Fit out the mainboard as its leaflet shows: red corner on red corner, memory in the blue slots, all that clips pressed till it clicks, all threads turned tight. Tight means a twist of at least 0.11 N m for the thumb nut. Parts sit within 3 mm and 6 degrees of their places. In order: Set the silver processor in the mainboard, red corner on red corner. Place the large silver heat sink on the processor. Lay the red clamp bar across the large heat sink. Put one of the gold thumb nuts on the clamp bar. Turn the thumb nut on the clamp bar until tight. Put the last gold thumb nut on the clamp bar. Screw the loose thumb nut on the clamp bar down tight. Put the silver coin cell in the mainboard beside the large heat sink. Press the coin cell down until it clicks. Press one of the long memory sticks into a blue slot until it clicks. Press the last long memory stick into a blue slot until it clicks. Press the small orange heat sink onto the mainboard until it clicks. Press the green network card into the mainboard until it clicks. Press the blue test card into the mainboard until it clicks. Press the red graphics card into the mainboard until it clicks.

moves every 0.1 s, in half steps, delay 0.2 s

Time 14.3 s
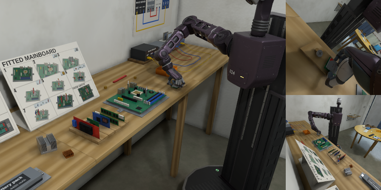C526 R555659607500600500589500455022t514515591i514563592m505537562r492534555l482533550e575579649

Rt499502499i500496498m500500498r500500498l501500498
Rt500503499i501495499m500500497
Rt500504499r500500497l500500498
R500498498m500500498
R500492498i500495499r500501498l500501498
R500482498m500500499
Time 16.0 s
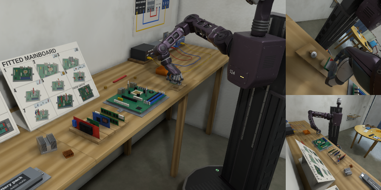C526 R550651604500600500581500442021t514516590i514562592m505537558r492535551l482534546e576577649

R447488470500548500500t500506499i501492498m500500499r500500499l500500499
R449488470500546502500
R449488470500546502500t500507498i501491497m500500498r500500498
R446488472500548502500t501507498i501493498m500500498r500501498l500500499
R448488472500548500500t501506499i501495499m500500498l500500499
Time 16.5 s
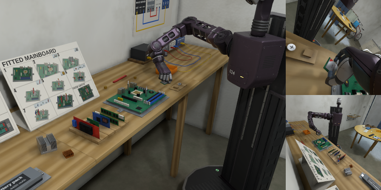C526 R535648596500600500547500411012t514521590i515555590m505537557r492535550l482534546e573580648

R452488473500544500500t501500502i500498503m500500506r500499506l500499505
R473492483500526502500t500500502i500498503
Rt500501501i500498502
R500500498t500504500i500495500m500500502
Rt500505500i500495500
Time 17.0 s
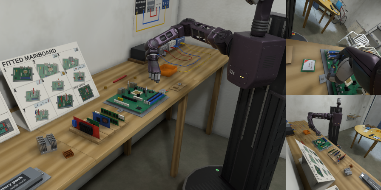C526 R526646591500600500519500402006t515525591i515550592m505537562r492534555l482533550e571582647

Rt500504500i501495500
Rt500504500i501495500
Rt500504500
R506500501500492500500t499490500i498515500
R517504505500476500500t498480501i497525500
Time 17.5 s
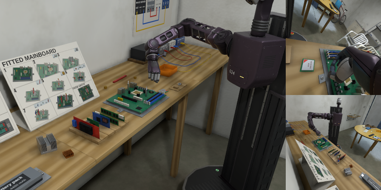C526 R526646591500600500520500402000t515531591i516543592m505536562r492534555l482533550e571582647

R529508509500462500500t497482500
R534512513500454500500t498488500i498513499
R536514515500450500500t499494500
R536516515502448498500t500497500
R532522512502456498500
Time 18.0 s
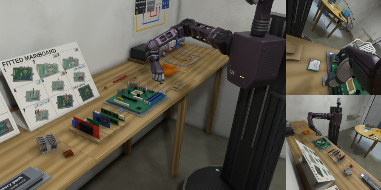C526 R531648594499600499546500411028t512512591i513568592m505536562r492534555l482533550e570583647

R525534509500468500500
R515534505500482500500t501500500
R506520501
hold
R500500498500500500500
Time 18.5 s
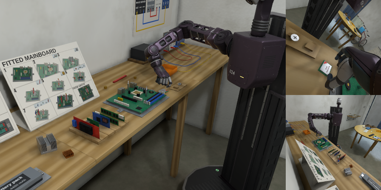C526 R537655597500600500570500428030t513510591i513569592m505536562r492534555l482533550e568585646

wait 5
R502498498
hold
hold
hold
R500518498
R500534498502498500500
R500536498
